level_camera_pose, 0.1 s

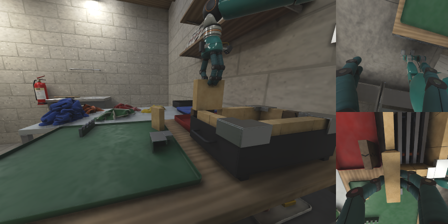R 157 -29 442, 0 100 -2, 24 -2 -97, 25, tips 0 -21 145, 12 22 147, -12 22 147. L -413 -95 -74, 0 100 0, 90 0 44, 126, tips 0 75 145, 12 -74 147, -12 -74 147. Base. Head -26 12. Camera 208, 0 20 98, 100 0 0
R539493361500600498524498403025t500500500i500500500m500500500 L397476232500600500590500544126t500500500i500500500m500500500 B500500500 E500500

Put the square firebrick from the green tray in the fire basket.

R539494360500600498524498403010t500532482i500472488m500472488 L397476231
